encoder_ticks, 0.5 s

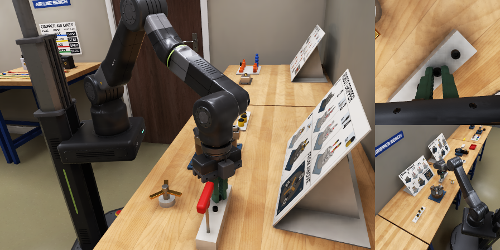R joints 44 58 59 0 63 14, 476 -490 43, 0 0 -100, 84 54 0, 12. Torso joints 482. Base. Camera 459 -1055 495, -7 91 -41, 100 4 -8
2547,2706,2717,2050,2766,2202,12,482,0,0,2048

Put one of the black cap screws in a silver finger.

2533,2661,2725,2050,2804,2181,0,482,0,0,2048
